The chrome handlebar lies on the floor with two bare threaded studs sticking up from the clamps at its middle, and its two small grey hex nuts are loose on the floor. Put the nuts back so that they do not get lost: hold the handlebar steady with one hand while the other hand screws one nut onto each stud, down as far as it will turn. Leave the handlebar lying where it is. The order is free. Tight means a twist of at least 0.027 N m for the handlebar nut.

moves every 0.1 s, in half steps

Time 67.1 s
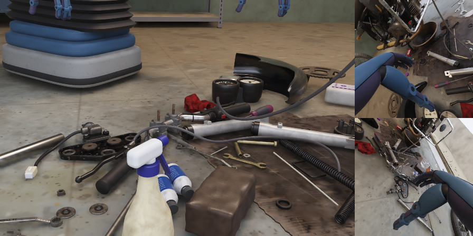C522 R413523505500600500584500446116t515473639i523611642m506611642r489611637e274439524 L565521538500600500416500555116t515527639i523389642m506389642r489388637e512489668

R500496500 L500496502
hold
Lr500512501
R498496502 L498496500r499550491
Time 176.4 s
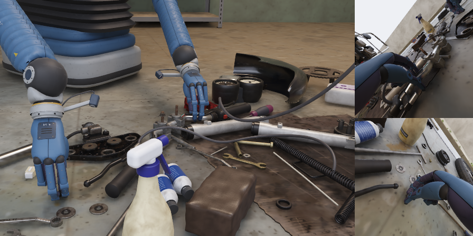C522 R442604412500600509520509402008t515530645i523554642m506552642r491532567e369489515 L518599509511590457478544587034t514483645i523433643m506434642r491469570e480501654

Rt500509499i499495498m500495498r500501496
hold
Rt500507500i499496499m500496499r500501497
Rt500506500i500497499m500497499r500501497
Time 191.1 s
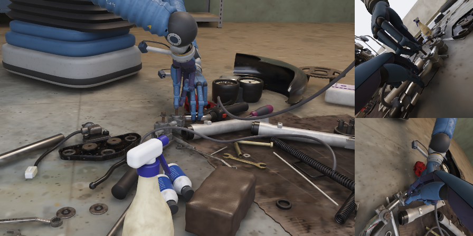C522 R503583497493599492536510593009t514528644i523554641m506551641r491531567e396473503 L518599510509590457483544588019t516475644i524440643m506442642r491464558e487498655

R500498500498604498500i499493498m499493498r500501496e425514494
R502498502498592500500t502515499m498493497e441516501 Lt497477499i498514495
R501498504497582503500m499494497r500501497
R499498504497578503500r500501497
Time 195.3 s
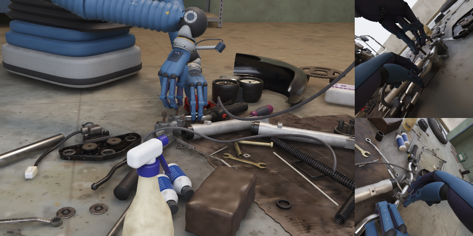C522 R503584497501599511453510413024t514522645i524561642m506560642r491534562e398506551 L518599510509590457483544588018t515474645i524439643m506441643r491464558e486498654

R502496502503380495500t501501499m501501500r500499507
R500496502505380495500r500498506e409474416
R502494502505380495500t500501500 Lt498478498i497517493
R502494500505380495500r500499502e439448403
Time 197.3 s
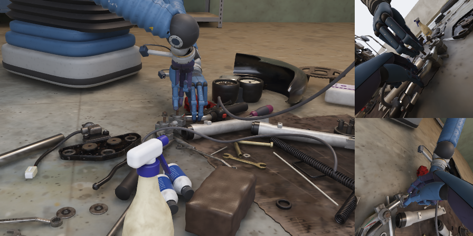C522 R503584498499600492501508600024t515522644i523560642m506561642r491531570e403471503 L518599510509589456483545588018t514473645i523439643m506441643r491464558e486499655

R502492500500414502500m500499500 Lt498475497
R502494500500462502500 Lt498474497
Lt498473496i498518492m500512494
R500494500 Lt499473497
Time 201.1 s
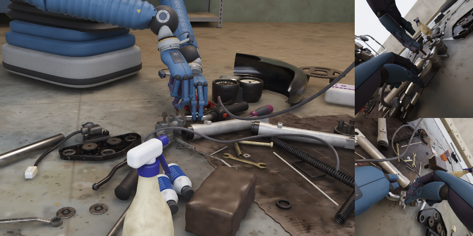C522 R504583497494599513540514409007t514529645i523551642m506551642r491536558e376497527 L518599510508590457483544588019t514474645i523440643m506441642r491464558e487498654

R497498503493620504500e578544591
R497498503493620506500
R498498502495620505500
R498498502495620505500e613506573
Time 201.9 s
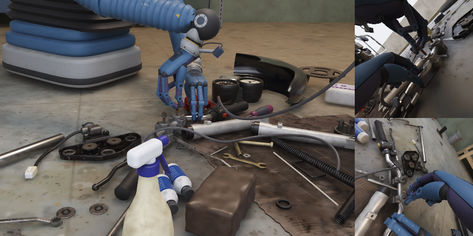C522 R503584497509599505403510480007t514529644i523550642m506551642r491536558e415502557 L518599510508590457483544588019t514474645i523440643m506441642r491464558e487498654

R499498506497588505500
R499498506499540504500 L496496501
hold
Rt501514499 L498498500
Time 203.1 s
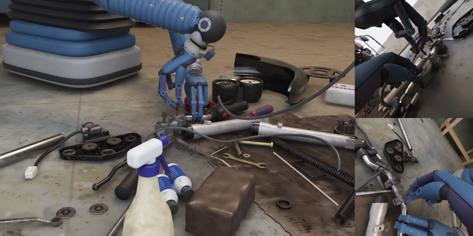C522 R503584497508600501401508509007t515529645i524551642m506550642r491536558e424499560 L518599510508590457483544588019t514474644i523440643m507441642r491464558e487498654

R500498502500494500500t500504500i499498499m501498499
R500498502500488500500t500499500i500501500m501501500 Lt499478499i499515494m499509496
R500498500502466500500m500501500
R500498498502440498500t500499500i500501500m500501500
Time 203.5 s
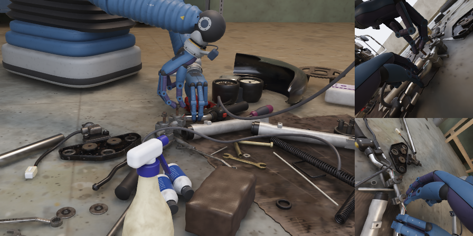C522 R504584497508600504401508492010t515527645i524553642m506552642r491536558e423500559 L518599510508590457483544588019t514474645i524439643m506441642r491464558e487498654

R500496498502412498500m500502500e433522474
R500496498502390498500t499498500i500503499m500504500 Lt500476498i497517494m500511496
R500498500503380497500t499494500i500507500m500509500r500498503
R502496502503378497500t499494500r500498506e397508443 Lt500475497i498517493m500511495
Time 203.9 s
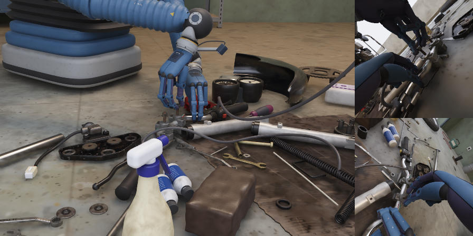C522 R504584497504599510435510424021t514522645i524558642m506558642r491534560e405505553 L518599510508590457483544588019t514474645i523439643m506441643r491464558e487498654

R502496502503378497500t500496500m500504500r500498507
R500496502503376497500t501500500r500499507e399488424 Lt499476498i498517493
R500496502503376497500t501502500r500498506 Lt499477499i498515494m499510496
R498496502503378495500e417466414 Lt499479499m499509496
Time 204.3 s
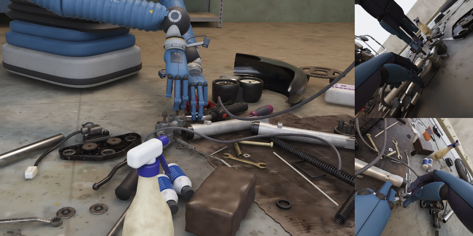C522 R504584497494599512518513402024t515521645i524560642m506561642r491532569e385502538 L518599510508590457483544588019t514474645i524439643m506441643r491464558e487498654

R501496504505378495500t500502500r500499503 Lt499480499
R500496502505380497500e450442405 Lt499478498i497517494m500510496
R500496502505388497500 Lt499476498
R498496502505396495500 L498496502
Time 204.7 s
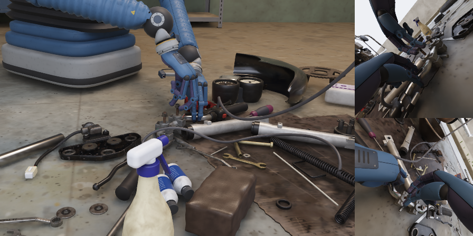C522 R504584498487599507585514449023t515522645i524560642m506560642r491531571e374491518 L518599510508590457483544588019t514474645i523439643m506441643r491464558e487498654

R498494502503406495500
R498494500503418497500
R498494502503426497500e530442442
R498496502503428497500
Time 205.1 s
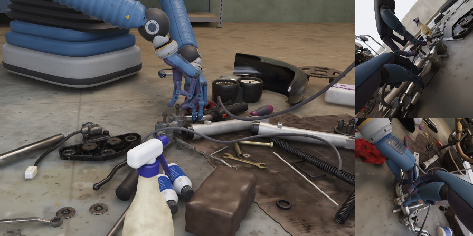C522 R504584497487599500599513505023t515522645i524560642m506560642r491531571e376478504 L518599510508590457483544588019t514474645i523439643m506441643r491464558e487498655

R498496500503428497500
R496496501504428499500
R496496501502428500500 L498496500
R498496502502422500500
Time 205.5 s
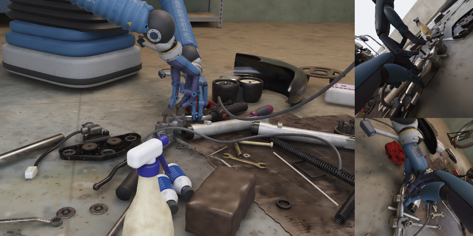C522 R503584497489599495583512555023t515522645i524560642m506560642r491531571e383473500 L518599510508590457483544588019t514474645i523439643m506441643r491464558e487498655

R499496504504414499500e564498510
R499496506504406499500 Lt499477498i499516494m500511495
R497500507504394499500m501505501
R496504511502382500500m501506501e604490526 Lt498479498
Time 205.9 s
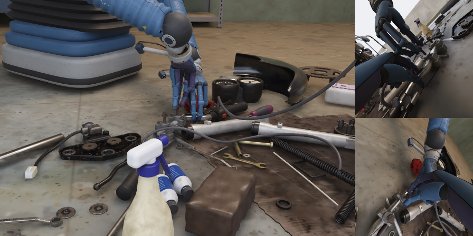C522 R503584497496600493526508596023t515522645i524560642m506560642r491531571e396472502 L518600510508589456483545588018t515473645i524439644m507441643r491464558e486499655

R497500507500378500500m501506501e610482525 Li497517493m499511495
R498492500500390500500m500501500
R498494500500432502500m500499500
L498496500
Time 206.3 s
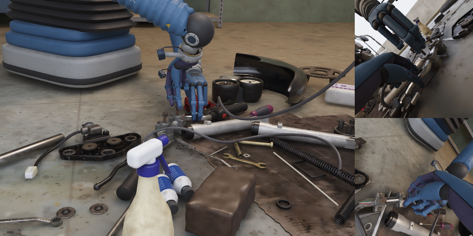C522 R503584497502600493464507593024t515522645i524560642m506561642r491531571e412468504 L518599510508590457483544588019t514474645i523439643m506441643r491464558e487498655

Lt499476498
hold
L498496500
hold
Rt500499500i500499500 Li498517493m500511495
Rt500503500i500496500m500496500
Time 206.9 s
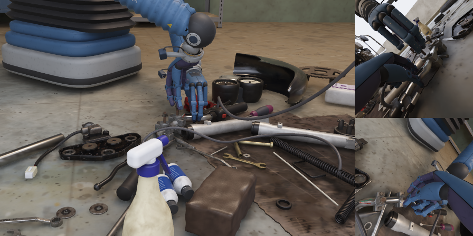C522 R504584497501600493464507593023t515522645i524560642m506561642r491531571e413468505 L518599510508590457483544588019t514474645i523439643m506441643r491464558e487498655

R498496500500502500500t500507500i500495500m500495500
R498496500500508500500t500510499i500495500m500495500 Lm499511495
R498496502498514500500t500498500i500495500m500495500
R500498502498528500500t500501500i499499499m500499499
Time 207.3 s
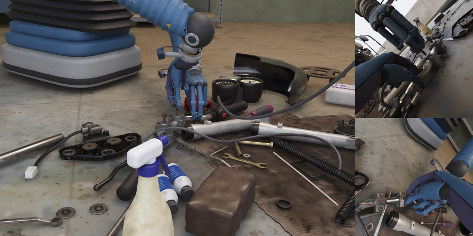C522 R503584497501600492469508595013t515526644i524554642m506555642r491531571e412468504 L517599510508590457483544588019t514474645i523440643m506441642r491464558e487498655

R500496502498544500500t501505500i499498498m500498498r500500498 Lt500474497i498517493
R500496502498570500500t501514500i499497498m500497498r500500496e457514493
R500498502498598500500t502517500i499494498m500495498
R500498500498610500500r500500496
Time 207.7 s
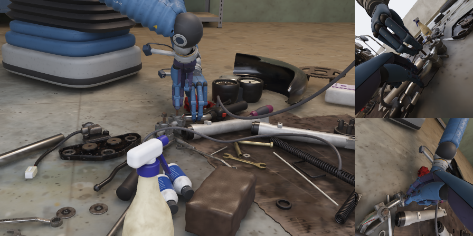C522 R504584497495600491518510598010t513527644i523552641m506552640r491531567e401471502 L518599510508590457483544588019t514474644i523440643m506441642r491464558e487498655

R500498502498608500500t503516499i499493498m499495498r500501496e420516489 Lt499475498
R500498502498602500500 Lt499477499i499516494m500510496
R503498503498592500500t503516499i499495498r500501497 Lt498478499i499515495
R503500503497582503500t501513499r500501497e458514505 Li498516494
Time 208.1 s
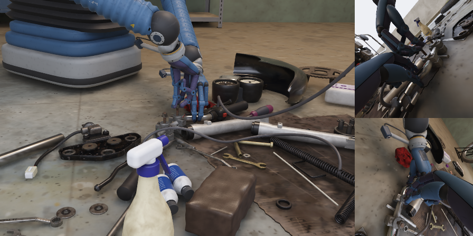C522 R503584497489599496579511560008t514529644i523550641m506553642r491533563e385472500 L518599510507590457482544588019t514474645i523439643m506441643r491464558e488498655

R502498502497576503500t501515499i499497499m500494497r500501497 L496498501t500476497i498517493m500511495
R500498502496574501500r500501497 Lt500473497i498519493m499513495
R500498500496572501500 Lt500471496i498519492m499513494
R500500500498570500500r500502498 Lt500473497
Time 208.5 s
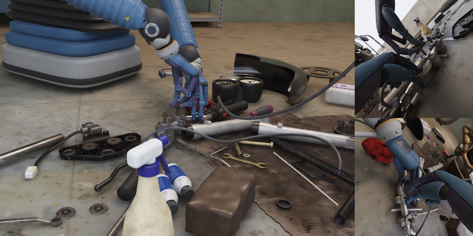C522 R503584497486599501599513510007t513530644i523550641m506554642r491534559e378475501 L518599510508590457483544588018t514474645i524439643m506441643r491464558e487498655

R500500502498574500500 Lt500474498i497518493m500512495
R500500500496580501500 Lt500476498i497516494m500511495
R500500500494584501500 Lt499477498i497517493
R498500500494594501500
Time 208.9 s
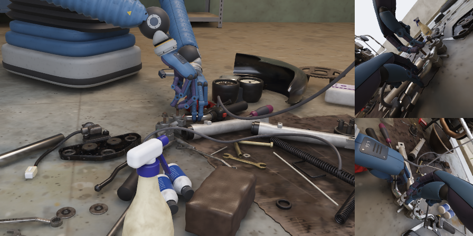C522 R504584497488599507588514455007t513530644i523550641m506554642r491536558e373485511 L518599510508590457483544588019t514474645i523439643m506441643r491464558e487498654

R498500500495606503500
R498500500495614503500e542566595 Lt500477498
R498500500495618503500t502512500i499495498
R496500501495620503500e576544592
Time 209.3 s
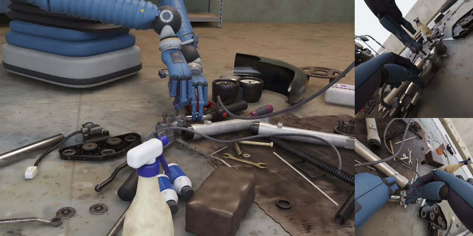C522 R504584497495599513527514405007t513530644i524550641m506555642r491536558e380499530 L518599510508590457483544588019t514474645i523439643m506441642r491464558e487498655

R496500501495620505500
R497498503495620505500
R497498505495620505500e609510574
R497498505495620507500
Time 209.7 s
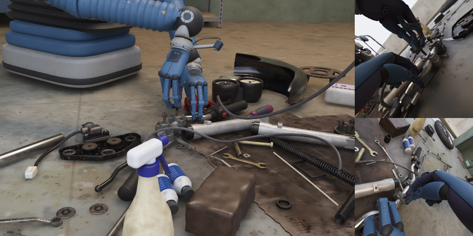C522 R504584497505599512443512418006t512531644i524550641m506555642r491536558e398504547 L518599510508590457483544588019t514474645i523439643m506441642r491464558e487498654

R497498503495620507500t502514499i498493497m500490496
R497498505495620505500e608478542
R497498507497618505500 L498498500
R497498507499584504500
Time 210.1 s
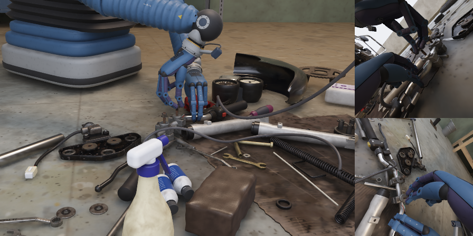C522 R504584497509600503401509492006t512531644i524550641m506553642r491536558e419500557 L518599510508590457483544588019t514474645i523439643m506441642r491464558e487498654

R499498506499536504500
Rt503514499m500493497
hold
Rt503513499i498494498 L498498500
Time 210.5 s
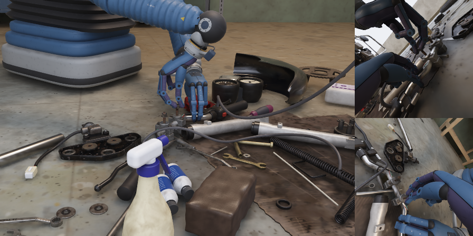C522 R504584497508600501401508509006t513530644i524550641m506553642r491536558e423499558 L518599510508590457483544588019t514475644i523440643m506442642r491464558e487498655

Rt502512499m500495497
R499498504500496500500t501505500i499498499m500498499
R500498502500492500500t500500501i500500499m500501500
R500498502502474500500i500501500
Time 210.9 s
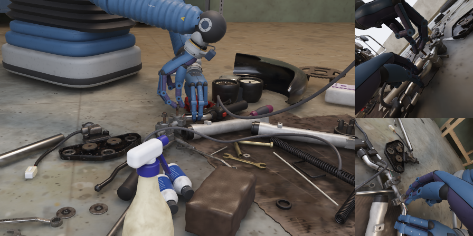C522 R504584497507600501400507507008t513528644i524550641m506553643r491536558e423499558 L518599510508590457483544588019t514475644i523440643m506442642r491464558e487498655

R500498502502450498500t499500500i500501500m500501500
R500498500502420498500t499500500i500501500m500501500
R500498498502394498500t500499500i500501500m500502500e420520463
R502496498503382497500t500496500i500506500m500506500r500499502
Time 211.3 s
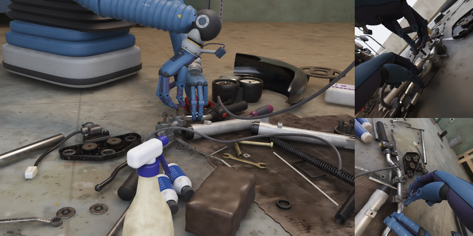C522 R504584497506600507411509455013t512526644i525553641m506555643r491536558e412503554 L518599510508590457483544588019t514475644i523440643m506442642r491464558e487498655

R500498500503378497500t502494500i500508500m500506500r500498506
R500496502503376497500t502495500i499508501r500498506e397498435
R502496502503376497500t502499500i499503501r500499507
R502494500503378497500r500498506e408476418
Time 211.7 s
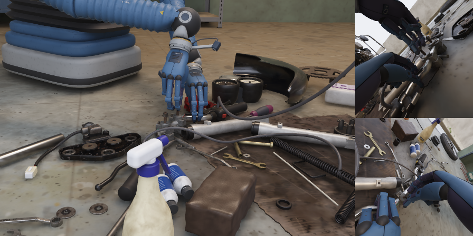C522 R504584497498599512478511403025t514521645i524561642m506560643r491533565e391503541 L518599510508590457483544588019t514475644i523440643m506442642r491464558e487498654

R500496502505378495500r500498505
R498496502505376495500t500501500r500499503e427456410
R501496504505376495500
R500494502503384495500r500500501e467438409
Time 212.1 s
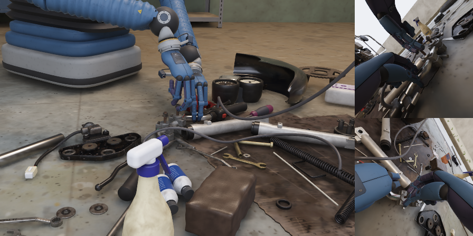C522 R504584498490599510562514423024t515522645i524561642m506561643r491532570e376494522 L518599510508590457483544588019t514475644i523440643m506442642r491464558e487498654

R498496502503394497500
R498496502503404497500
R498494500505416497500
R498494500505426497500
